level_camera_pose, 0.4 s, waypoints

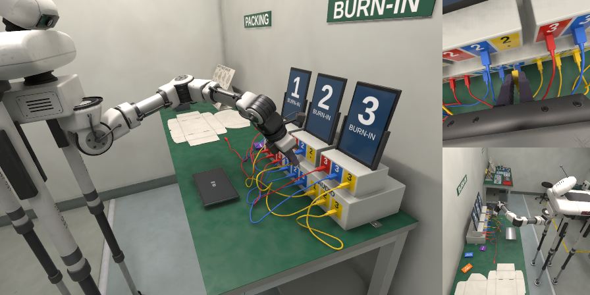R 196 413 684, 47 87 14, 29 0 -96, 11. Base. Camera 546, -4 45 89, 100 10 0
R549603421547587514529500404011 B500500500

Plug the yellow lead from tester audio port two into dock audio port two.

R554602423549586515529500404000
